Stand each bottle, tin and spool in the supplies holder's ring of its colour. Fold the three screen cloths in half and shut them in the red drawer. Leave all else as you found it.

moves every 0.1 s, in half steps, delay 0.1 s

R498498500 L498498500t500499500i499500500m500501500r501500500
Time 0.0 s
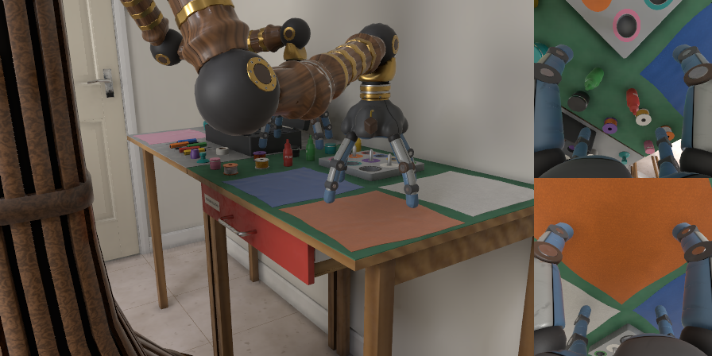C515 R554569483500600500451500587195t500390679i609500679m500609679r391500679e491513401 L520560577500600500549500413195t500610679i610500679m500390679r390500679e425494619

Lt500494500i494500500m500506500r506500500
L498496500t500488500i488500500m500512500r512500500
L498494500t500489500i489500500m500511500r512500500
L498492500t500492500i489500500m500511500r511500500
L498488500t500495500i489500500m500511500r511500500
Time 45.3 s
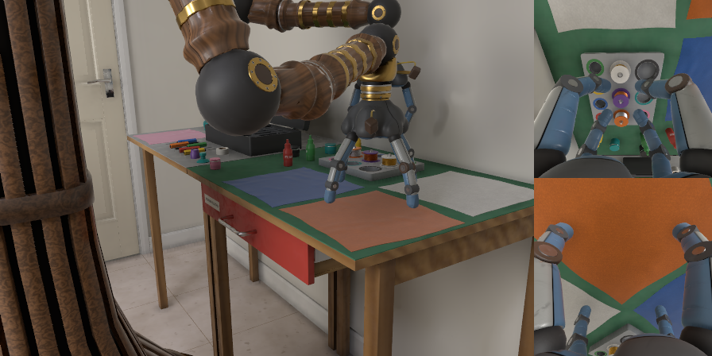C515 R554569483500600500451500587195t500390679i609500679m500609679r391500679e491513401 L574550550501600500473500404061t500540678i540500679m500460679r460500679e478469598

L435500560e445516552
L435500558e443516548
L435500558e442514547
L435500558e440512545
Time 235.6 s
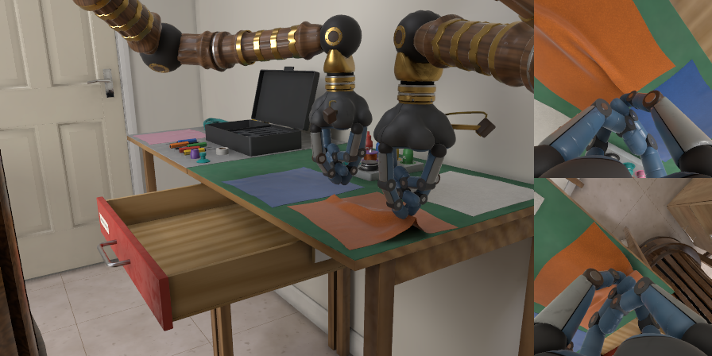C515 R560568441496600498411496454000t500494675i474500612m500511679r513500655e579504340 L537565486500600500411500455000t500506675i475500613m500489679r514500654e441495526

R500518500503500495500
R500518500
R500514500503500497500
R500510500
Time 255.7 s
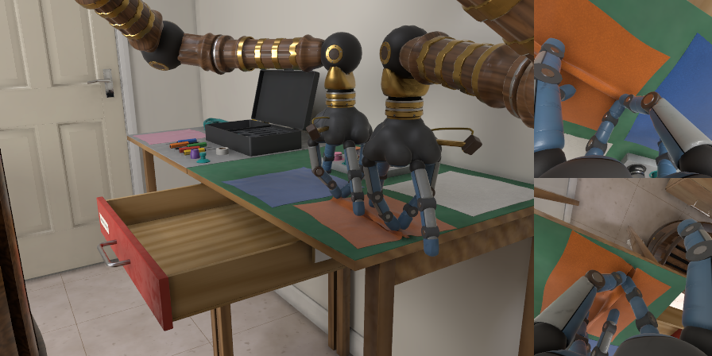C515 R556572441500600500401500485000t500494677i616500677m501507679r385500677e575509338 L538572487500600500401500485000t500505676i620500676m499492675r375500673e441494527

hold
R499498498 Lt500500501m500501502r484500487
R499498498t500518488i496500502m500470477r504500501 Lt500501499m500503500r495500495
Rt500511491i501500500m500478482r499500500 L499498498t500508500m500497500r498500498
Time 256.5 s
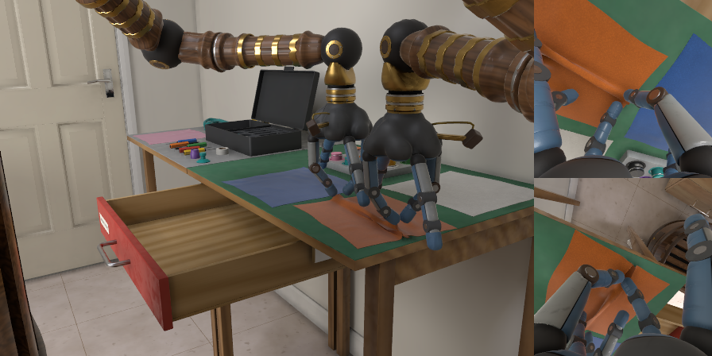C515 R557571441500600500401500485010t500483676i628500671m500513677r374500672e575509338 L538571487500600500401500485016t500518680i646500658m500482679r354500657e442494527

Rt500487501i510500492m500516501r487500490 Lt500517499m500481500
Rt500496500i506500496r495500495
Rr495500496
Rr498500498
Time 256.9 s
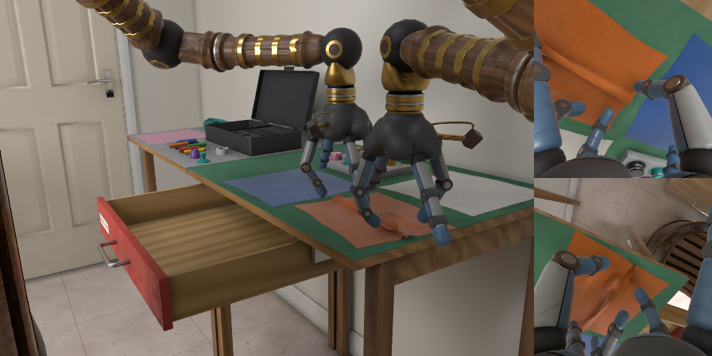C515 R557571441500600500401500485066t500457679i644500659m500543679r357500661e575509338 L538571487500600500401500485055t500538679i646500658m500463678r354500657e442494527

Rm500499499
Rt500501500
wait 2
R499500498
R497502500 L499500498
R497502500 L500502497
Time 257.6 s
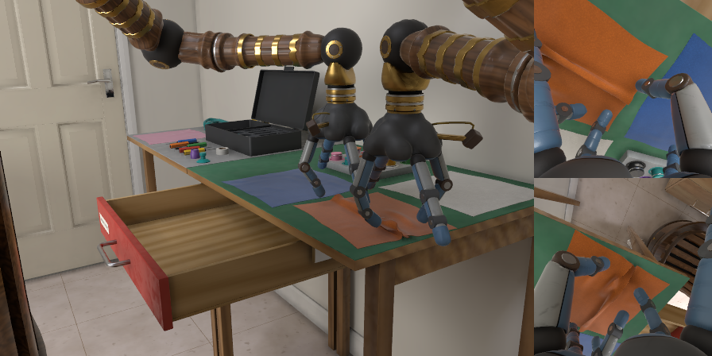C515 R557571441500600500401500485065t500458678i646500658m500542678r354500658e575509338 L538571487500600500401500485064t500542679i646500658m500458679r354500657e442494527

R497502500 L500502497
R497504500 L500502497
R496504501 L500504497
R496502501 L500504497
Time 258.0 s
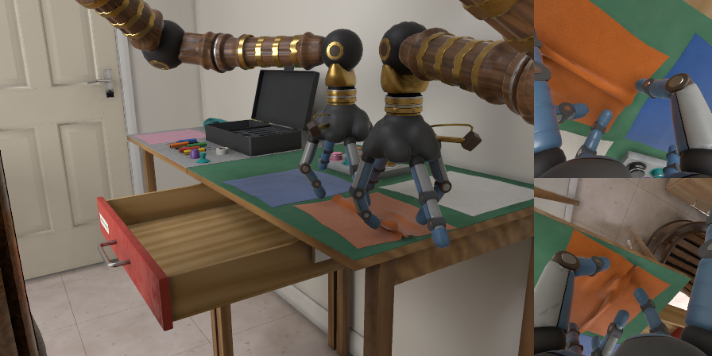C515 R556572441500600500401500485065t500458678i646500658m500542678r354500658e575509339 L538571487500600500401500485064t500542679i646500658m500458679r354500657e442494527

R497502500 L500502497
R496504498 L500502497
R496504498 L500504497
R497502500
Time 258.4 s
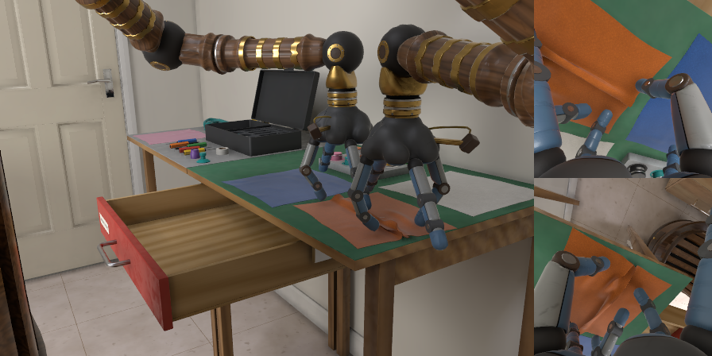C515 R556572441500600500401500485065t500458678i646500658m500542678r354500658e575510339 L538572486500600500401500485064t500542679i646500658m500458679r354500657e442494526

hold
R497500500
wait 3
R499500498 L500500500
R499504498 L500502500
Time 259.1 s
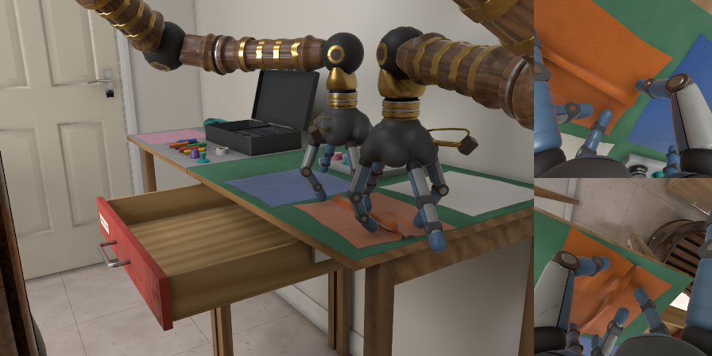C515 R555573442500600500401500485065t500458678i646500658m500542678r354500658e574510339 L538573486500600500401500485064t500542679i646500658m500458679r354500657e442495526

R499506498 L499504498
R499506498 L497504497
R499506498 L499504498
R499504498 L499502498
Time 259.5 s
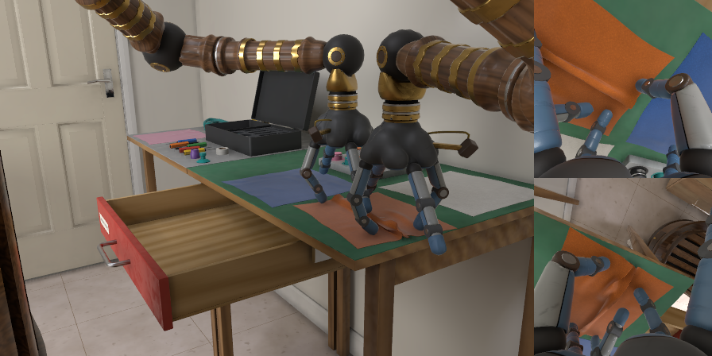C515 R555574442500600500401500485065t500458678i646500658m500542678r354500658e574510339 L539574486500600500401500485064t500542679i646500658m500458679r354500657e442495526

Rt500501500m500497500 L499502498
R497506497t500505499i496500503m500493498r505500504
Rt500508498i493500506m500489497r507500506 L499504498t500501500
Ri492500506r508500506
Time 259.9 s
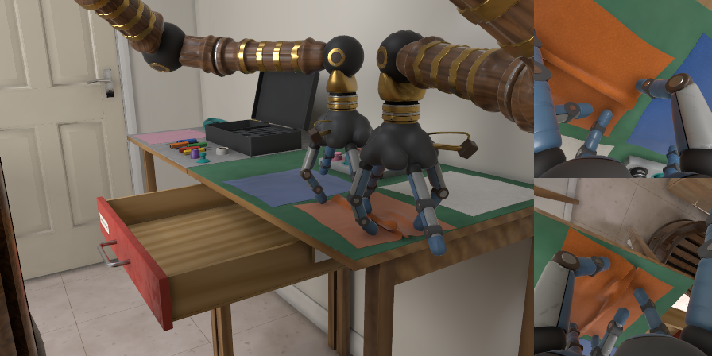C515 R555575442500600500401500485064t500458678i646500658m500542678r354500658e574510339 L539574486500600500401500485064t500541679i646500658m500458679r354500657e442495526

R496504498i492500506m500495499r508500506 L499504498
Rt500495502i506500495m500509503r493500495 L499506498
Ri509500493
Rt500493502
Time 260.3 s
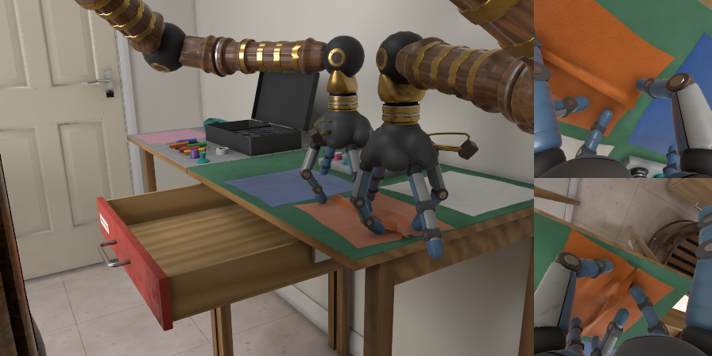C515 R556575442500600500401501485051t500463677i638500664m500534676r362500664e574510339 L539574486500600500401500485064t500542678i646500658m500458678r354500657e443495526

Rt500493502m500507502 Lt500497499i499500501m500505499r503500503
Rt500493502m500507502 Lt500495499i494500505m500508498r507500506
Rt500492503m500507503 Li490500508r507500506
Rm500508503 Lt500495499r508500506
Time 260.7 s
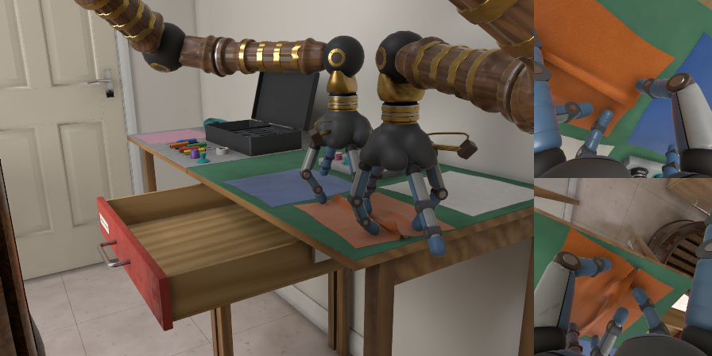C515 R555575442500600500401500485058t500460678i646500657m500538677r354500658e574510339 L539575486500600500401500485060t500541678i644500659m500461678r357500660e443495526

L502504499500498497500t500502501i506500495m500494502r495500495
Rt500493502m500508502
Rt500488502m500513502 Lt500506501m500490502
R499506498t500481501m500520502 Lt500513501m500486501
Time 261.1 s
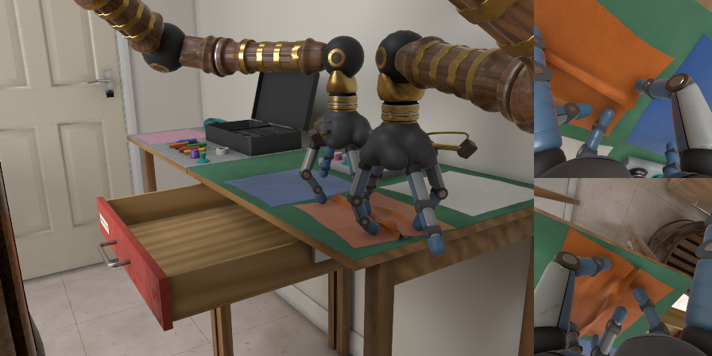C515 R555575442500600500401500485061t500459679i646500657m500540678r354500658e574510339 L538575486499600500401499484060t500541678i644500660m500462678r357500660e443496525

Rt500474501m500527502 Lt500521501m500478501
Rt500470499m500532500 Lt500528500m501472500r499500500
Rt500473498m500535499 L496506498t500530500m501469500
Rt500482498m501531499 Lt500524499m501474499
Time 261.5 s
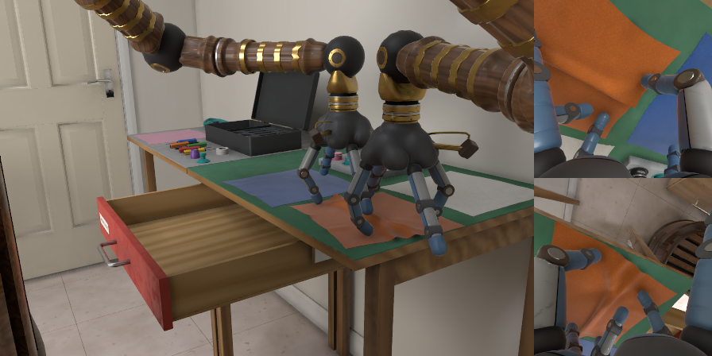C515 R556575442500600500401500485101t500434679i646500657m500555678r354500658e574510339 L539575486500600500401500484092t500557678i646500658m500445678r354500657e443496525

Rt500487499m500517500 Lt500516500m500479500
Rt500509501i498500501m500485500r502500502 Lt500500501m500499501
Rt500525500i495500504m500467497r506500505 Lt500485501i498500502m500521500r503500503
Rt500535497i493500506m500454492r508500506 L499506498t500474498i494500505m500535496r506500505
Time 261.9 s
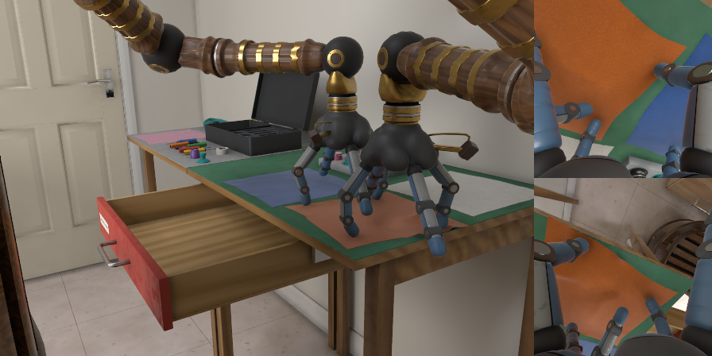C515 R556575442499600500401499485140t500417677i646500658m500577677r354500658e574511339 L539575486500600500401500484132t500577677i646500658m500426677r354500657e442496525

R496506498t500529496i492500506m500464491r508500506 Lt500468495i491500508m500542491r509500508
Rt500497501i504500496m500519504r494500496 Lt500473495i492500507r508500506
R497504500t500485504i507500494r493500495 L502502499t500508502i506500495m500478505r495500495
Rt500481504r493500494 L499502498t500521505i507500494m500468508r492500493
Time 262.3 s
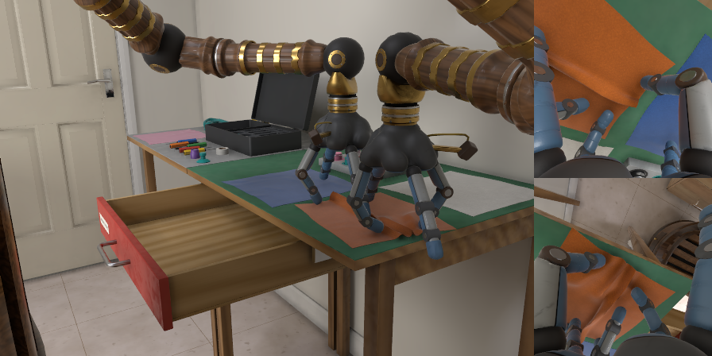C515 R556575442500600500401500485070t500448676i638500664m500538673r361500663e574511339 L538575486499600500401499484062t500548675i638500664m500467671r362500665e442496525

Rt500482503m500519503 L499504498t500525505i505500496
Rt500484502m500516502 Lt500522503i503500497m500483502
Rt500486501m500515502 Lt500520502m499487502
Rt500488501m500515502r497500497 L496508498t500518502i503500497m499488502
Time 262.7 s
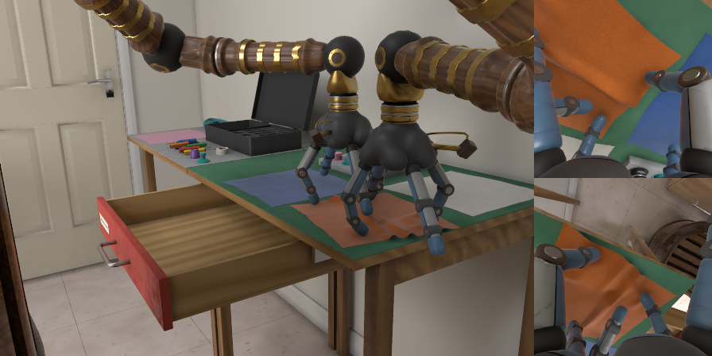C515 R555575442500600501401500485103t500436679i646500657m500559677r358500661e574510339 L539575486500600500401500484099t500560678i644500659m500441678r355500658e443496525

R499508498m500515502r497500497 Lt500515501i504500496m499488502
R497506497r497500497 Lm500488502
Rt500494501m499515502r497500497 L497508500t500508500m500488501
Rt500496501r497500498 Lt500506500m500487501
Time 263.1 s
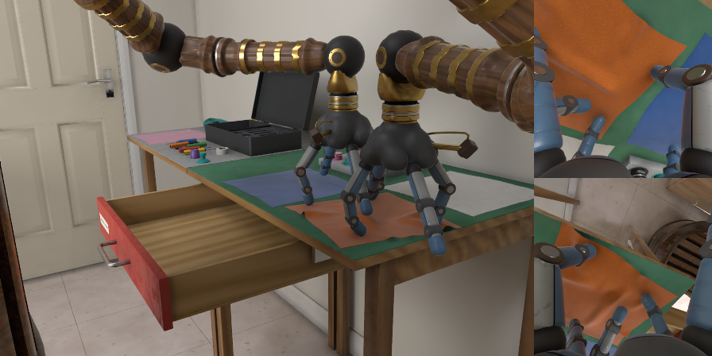C515 R555575442500600501401500485114t500430679i646500657m500563678r361500663e574510339 L539574486500600500401500484114t500571679i643500660m500437678r355500658e443496525

Rt500498500m500514501r496500497 L497506500t500502500
Rt500499500m500513501r495500496 Lt500501500
Rr495500495 Lt500499501
R496506498t500500501 Lt500498501
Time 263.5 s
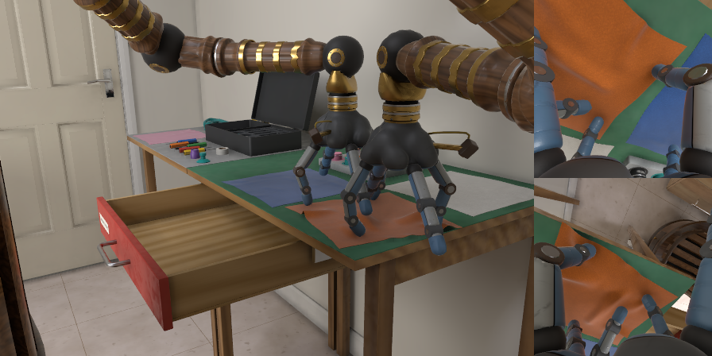C515 R556574442500600500401500485117t500429679i646500657m500566679r358500661e574510339 L539574486500600500401500484121t500574679i643500660m500433678r355500658e442496525

Rt500501500 Lt500497501
Rt500502500 Lt500496500m499492501
Lt500495500
Rt500503500m500508501 Lt500494500m499493502
R496502498t500504499 L500504500t500493500
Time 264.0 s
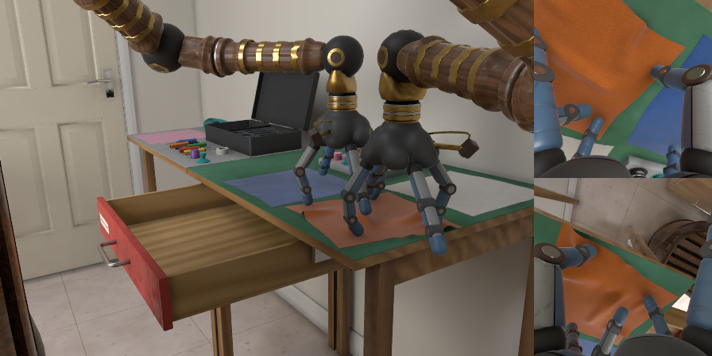C515 R556574442500600500401500485119t500430679i646500657m500569679r355500658e574510339 L538574486500600500401500484120t500572680i643500660m500432679r355500658e442496525

R496498498m500507501 L502500499t500492499m499494501
R496496498t500503500m501505501 L502498499
R497494500t500501500m501501500 L502496499t500496499m499496501
Rm500495499 Lt500501500
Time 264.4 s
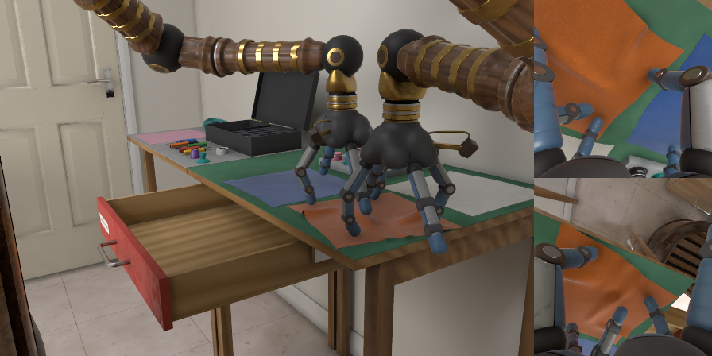C515 R555574442499600500401499485120t500434679i646500657m500574680r354500658e574510339 L539574486501600500401501484115t500565679i643500660m500431680r355500658e442496526

Rm500492499 Lt500502500m500505499
R497498497m500493499 Lm501507498
L499498498m501506499
Rt500504500m500497500 L499498498t500495500i503500497m501502500
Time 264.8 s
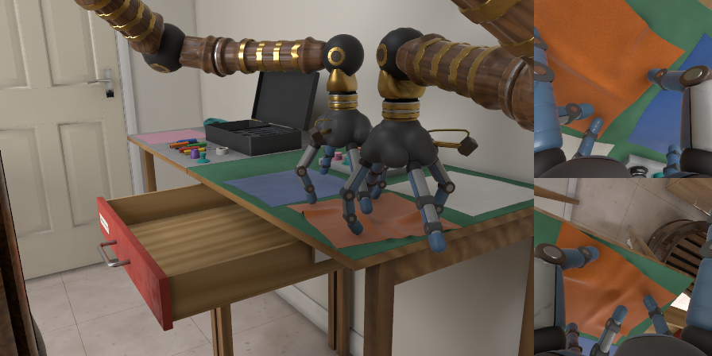C515 R555574442500600500401500485115t500435679i646500657m500569679r354500658e574510339 L539574486500600500401500484115t500565679i643500660m499430680r355500658e442496526

Rt500510500m500492500 Lt500490500m500506500
Rt500512500m500488500 Lt500488500m500511500
Rt500512500m500488500 Lt500488500m500512500
Rt500512500m500488500 Lt500488500m500512500
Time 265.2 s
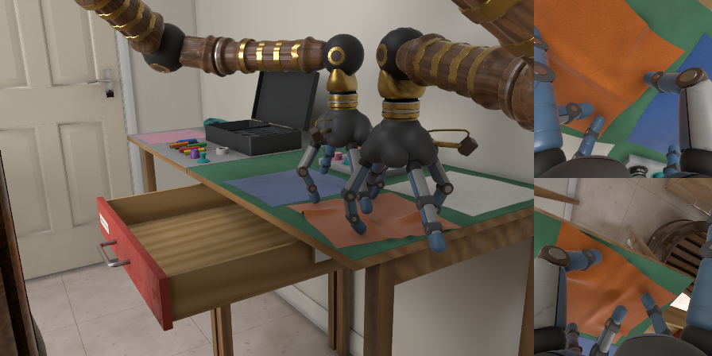C515 R555573442500600500401500485101t500442679i646500657m500563679r354500658e574510339 L539574486500600500401500484102t500558679i642500661m500436679r355500658e442496526

Rt500512500m500488500 Lt500488500m500512500
Rt500512500m500488500 Lt500488500m500512500
Rt500512500m500488500 Lt500488500m500513500
Rt500505500m500487500 Lt500495500m500513500
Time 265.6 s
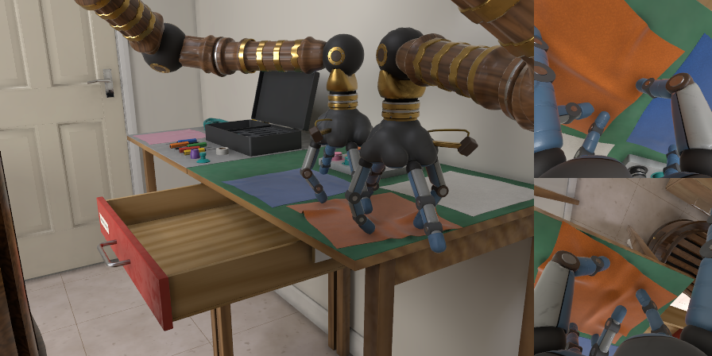C515 R555574442500600500401500485067t500459679i646500657m500546679r354500658e574510339 L539574486500600500401500484068t500540679i642500661m500453679r355500658e442496526

Rt500505500m500493500 Lt500495500m500511500
Rm500494500 Lt500494498i503500497m500507497r501500501
Rt500504499i499500501m500495498r500500501 Lt500499500i504500497m500502500r499500500
Rt500501500i499500500m500498500r499500500 Lt500497499m500506498r500500501
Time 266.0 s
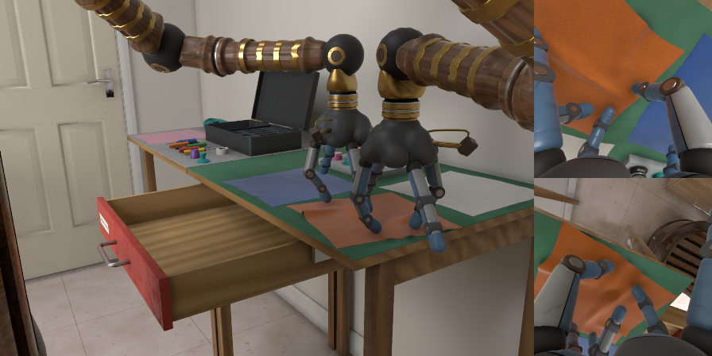C515 R555574442500600500401500485049t500466679i646500657m500535679r354500658e574510339 L539574486500600500401500484048t500533679i642500661m500466679r355500658e442496526

Ri500500499m500499500 Lt500493497i499500500m500513495r505500504
Ri501500499 Lt500501500i502500498m500499500r500500499
L499498498i502500498m500496503r498500498
R499498498 Lt500505502m500493503
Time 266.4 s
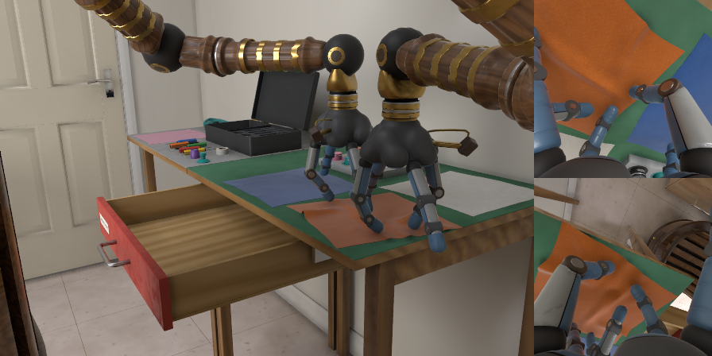C515 R555574442500600500401500485045t500468679i645500658m500532679r354500658e574510339 L539574486500600500401500484032t500527676i643500660m500475675r357500660e442496526

Lm500498501
R500498500 L500496497500502500500
R500496500
hold
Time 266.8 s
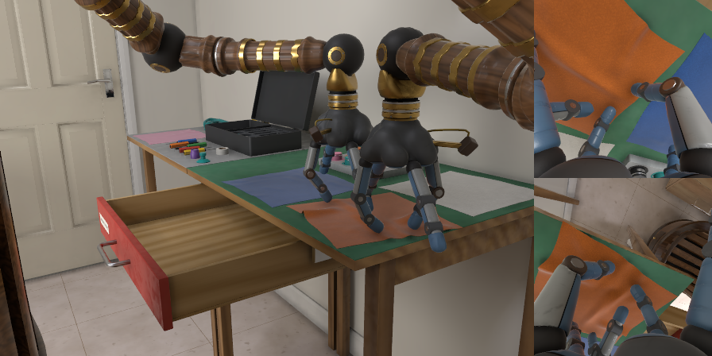C515 R555573442500600500401500485044t500468679i646500657m500532679r355500659e574510339 L539574486500600500401500484044t500532678i646500657m500468679r354500657e442495526

L499498498500502500500
R499498498500502497500
L500496497
R499498498500502500500
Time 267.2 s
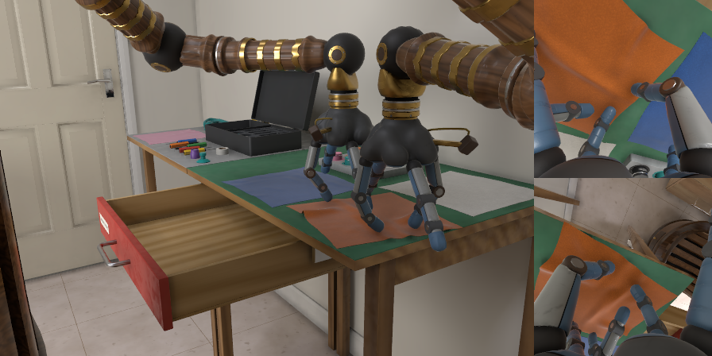C515 R556573442500600500401500485044t500468679i646500657m500532679r355500659e574510339 L539573486500600500401500486044t500532678i646500657m500468679r354500657e443495526

L500498500500502500500
L500498500
R500500500 L500498497
R500500500500502500500 L500500497
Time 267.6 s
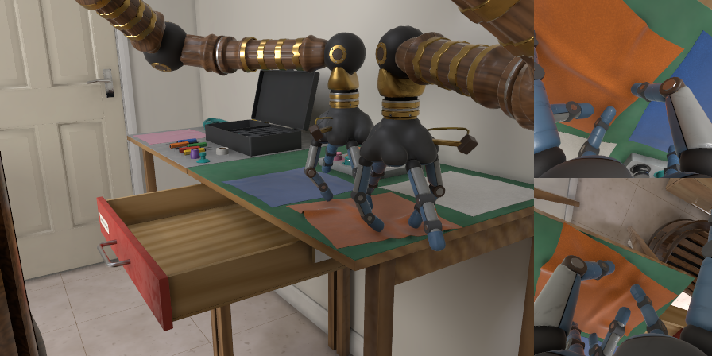C515 R556573442500600500401500486044t500468679i646500657m500532679r355500659e574510339 L540573486500600500401500487044t500532678i646500657m500468679r354500657e443495526

R499500498 L499500498500502500500
L499500498
R499500498 L499500498
hold
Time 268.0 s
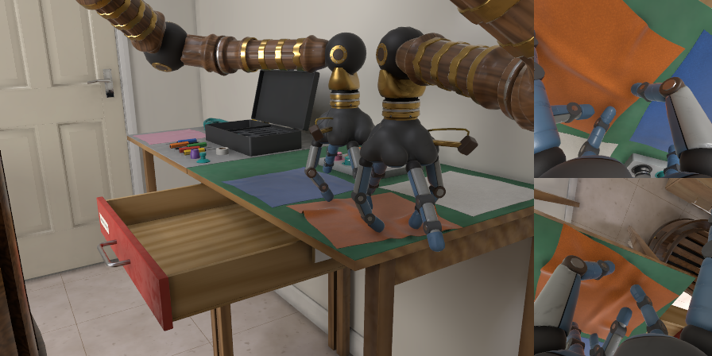C515 R556573442500600500401500487044t500468679i646500657m500532679r355500659e574510339 L540573486500600500401500488044t500532678i646500657m500468679r354500657e443495526

L499500498
R497500500
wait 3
R499500498 L497500500
R499502498 L497504500
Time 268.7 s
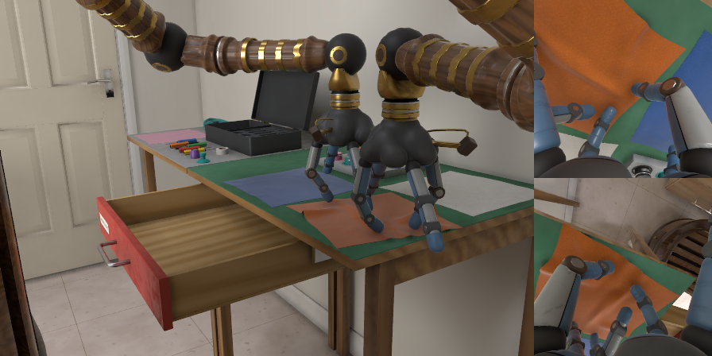C515 R556574442500600500401500487044t500468679i646500657m500532679r355500659e574510340 L540573486500600500401500488044t500532678i646500657m500468679r354500657e443495525

R499504498 L499506498
R499506498 L499506498
R499506498 L499506498
hold
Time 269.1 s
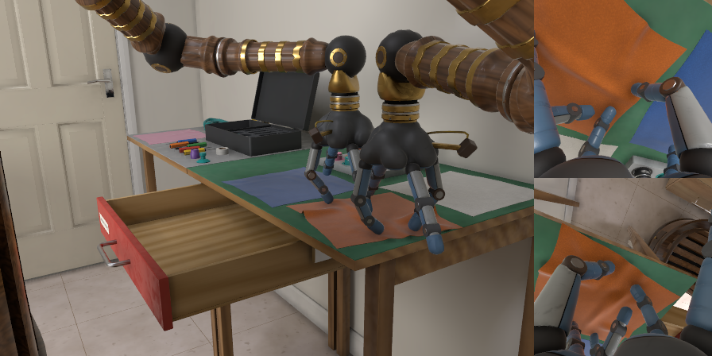C515 R556574442500600500401500487044t500468679i646500657m500532679r355500659e574511339 L540574486500600500401500488044t500532678i646500657m500469678r354500657e443496525

Lt500501501
Lt500498499i498500502m500504498r502500502
R499506498 Lt500495498i493500506m500508497r506500505
Li492500506r508500506
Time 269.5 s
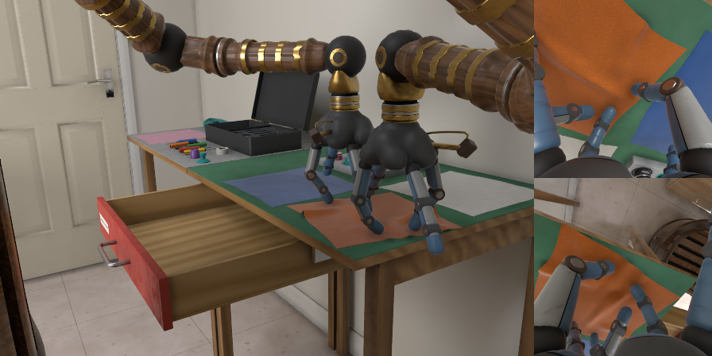C515 R556574442500600500401500487044t500468679i646500657m500532679r355500659e574511340 L539575486500600500401500488042t500531678i645500658m500470678r355500658e443496525

Lt500495498i492500506m500506497r508500506
R499504498m499499501 Lt500502502i506500495m500494503r495500496
L502504499i508500494r493500495
Lt500504503r493500495
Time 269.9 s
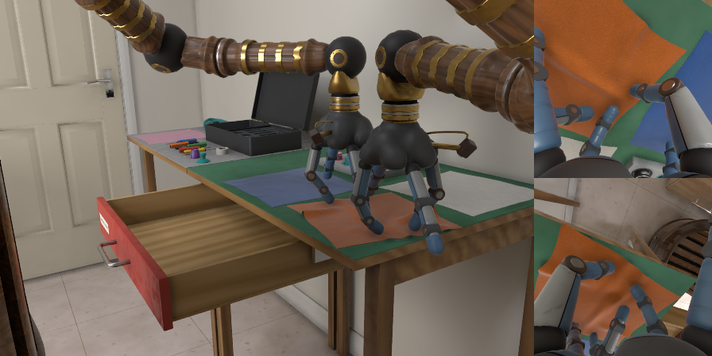C515 R556574442500600500401500487044t500468679i646500657m500532679r355500659e574511340 L539575486499600500401499488037t500529677i642500661m500473677r359500661e443496525

Rt500501500 Lm500496502
Lt500504502m500495502
Rm499500500 Lt500505502m500495502
R500506497 Lm500494502r499500499
hold
Rm499500500 Lt500505502m500493502
hold
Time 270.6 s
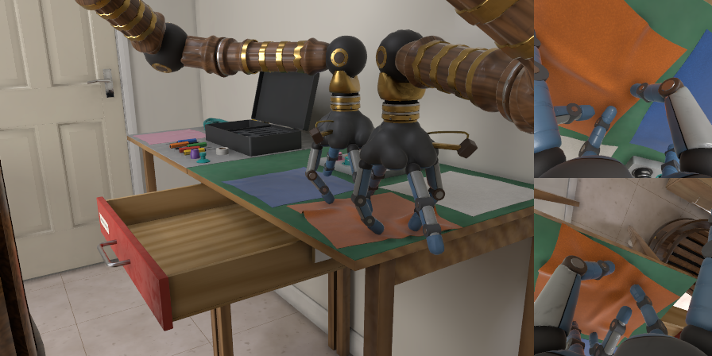C515 R556574442500600500401500487044t500468679i646500657m500532679r355500659e574511339 L540574486500600500401500488040t500530678i646500658m500471678r355500659e444496525

Lt500506503m500493503
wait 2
Rt500502500m500498500 Lt500501501m500499501
Rt500508496i497500503m500489495r501500500 Lt500493497i498500501m500510496r501500500
Rt500516492i493500506m500478489r504500503 L499506498t500485493i495500505m500521490r504500503
Rt500519490i492500506m500472485r507500506 Lt500481490i492500506m500527485r507500506
Rt500512494i492500506m500482490r507500505 Lt500487494i492500506m500518491r506500505
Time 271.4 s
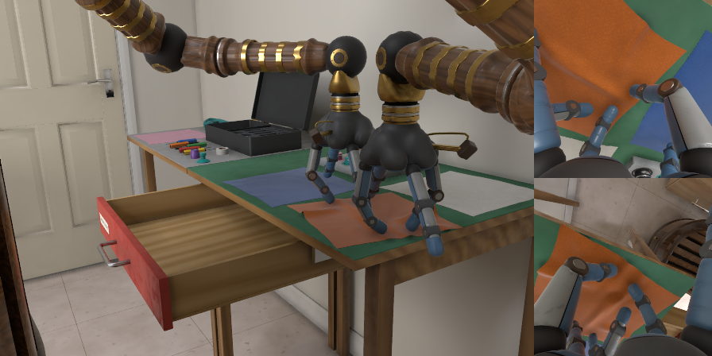C515 R556575442500600500401500487025t500477675i643500660m500522674r360500663e574511339 L540575486500600500401500488026t500524676i643500660m500478675r360500663e444496525

R499500498t500504499i492500506m500494498r505500504 Lt500497500i492500506m500505499r505500504
R497498497t500500502i492500505m500501503r505500503 Lt500514508i508500494m500482511r490500491
Ri492500505m500501503r506500504 Lt500508505i505500497m500488508r491500493
Ri492500505m500500501 Lt500499499i496500503m500500501r497500498
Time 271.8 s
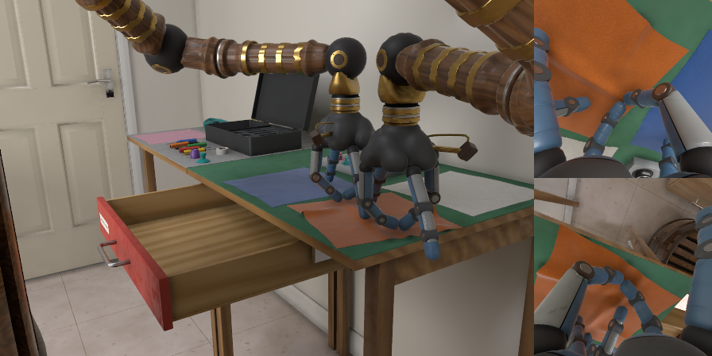C515 R556575442500600500401500487000t500488671i633500667m500506667r368500669e574511339 L540575486500600500401500488007t500516673i638500664m500490670r365500667e443496525

Ri492500505m500499500r506500504 Lt500488496i493500506m500517493r508500506
Ri492500505m500499499 Lt500489496i492500506r508500506
Rt500490507i520500486m500517510r481500486 Lt500512505i510500492m500484507r493500493
Rt500485507i520500486m500521511 Lt500517506i509500493m500478509r489500491
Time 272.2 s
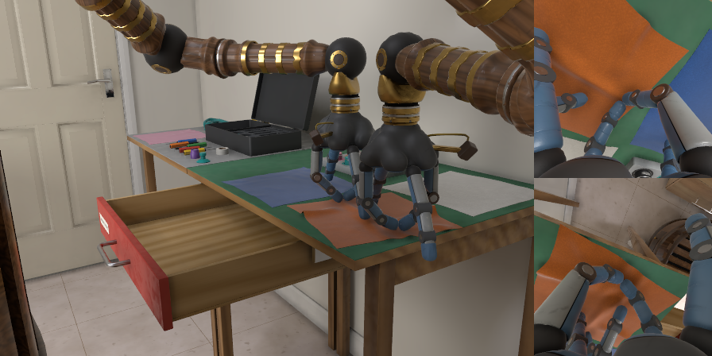C515 R556575442500600500401500487000t500488671i624500673m500507668r374500673e574511339 L540575486500600500401500488000t500512673i636500666m500493670r364500666e443496525

Lt500514505i509500492
Rt500490503i507500494m500509503 Lt500510504i504500496m500490503
Rt500493502m500507502 Lt500508503i503500497m500493502
Rt500495501m500508503 Lt500508504i503500497m500493503
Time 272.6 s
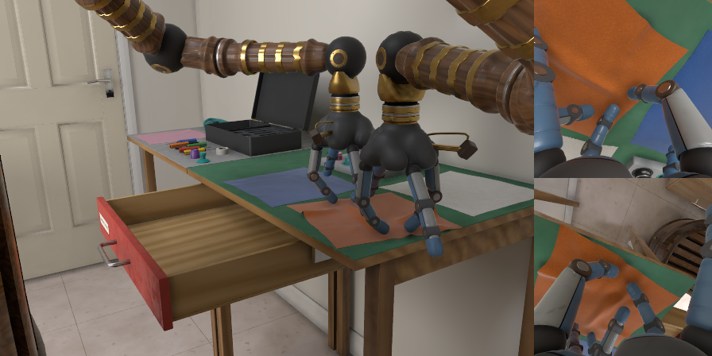C515 R556575442500600500401500487026t500476677i642500660m500522677r355500658e574511339 L540575486500600500401500488027t500523676i643500661m500477677r354500658e443496525

Rt500497500m500506503 Lt500509504m500492503
Rt500492500m500513503 Lt500514504m500487503
R497500500t500492500m500515503 Lt500515503i503500497m500486502
R497498500t500495501m501516503 L496502498t500515503i503500497m500487502
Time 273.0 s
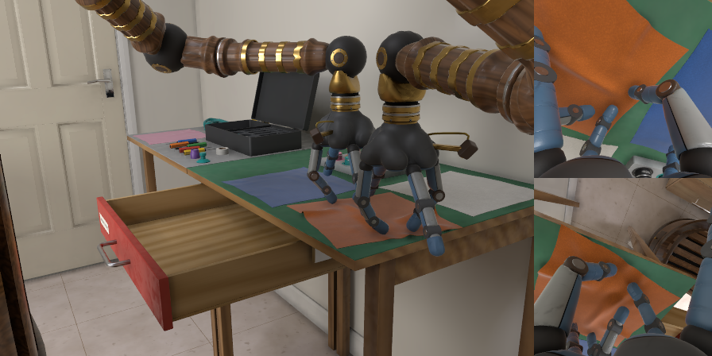C515 R556575442500600500401500487034t500471677i646500658m500525677r354500658e574511339 L540575486500600500401500488035t500527678i641500662m500472678r354500657e443496525

R497496500t500499502m501514503 L496500498t500513503i503500497m500490502
R496496501 L497498500t500503501i506500495m500498500
R496494501t500501501m500507502 L497496500t500494499i504500496m500508498r504500503
R497492500m499503501 L499494498t500491498i499500500m500511497r507500506
